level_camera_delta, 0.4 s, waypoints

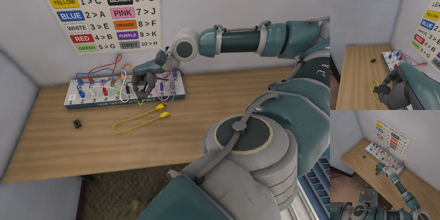R -83 421 336, -22 90 -37, -87 -1 49, 6, tips 13 33 124, 17 62 125, 6 45 63, -10 43 56, -22 42 51. Base. Head -45 57. Camera 696, 0 84 54, 100 0 0

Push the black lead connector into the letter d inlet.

R500500500499500500494t508533485i504468484m500500500r500500500l501499500 B548539500
